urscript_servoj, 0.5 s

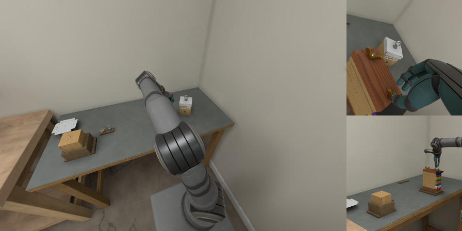R joints 119 -19 120 87 -19 73 77, 497 -3 225, 0 0 -100, 37 -93 0, 18, tips 13 24 104, 20 55 105, 5 54 105. Torso joints 474. Base. Camera 17 132 631, 68 -24 -69, -34 -94 0
servoj([2.0744, -0.3356, 2.0987, 1.5161, -0.3387, 1.2675, 1.3455])
rq_move(199)
set_thumb([0.013, 0.024, 0.104])
set_index([0.020, 0.055, 0.105])
set_middle([0.005, 0.054, 0.105])
set_torso([0.474])
set_base([0.000, 0.000, 0.0000])

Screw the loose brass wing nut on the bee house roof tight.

servoj([1.7869, 0.2592, 1.9143, 1.8273, -0.4008, 0.7776, 0.2576])
rq_move(209)
set_thumb([0.012, 0.025, 0.105])
set_index([0.020, 0.053, 0.105])
set_middle([0.005, 0.053, 0.105])
set_base([0.000, 0.000, -0.0001])
